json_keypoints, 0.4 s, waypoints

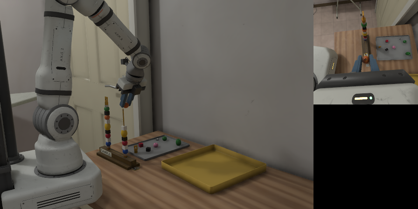R 378 187 272, -11 48 -87, 98 22 0, 22. Base. Camera -159 -1109 614, 45 86 -24, 88 -47 -3
{"arm": {"points": [391.2, 128.8, 376.2, 357.7, 182.1, 272.0, 398.5, 191.3, 271.9]}, "base": [0.0, 0.0, 0.000]}

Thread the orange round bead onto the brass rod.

{"arm": {"points": [388.0, 138.7, 374.8, 356.0, 192.4, 270.5, 393.6, 200.8, 270.5]}}
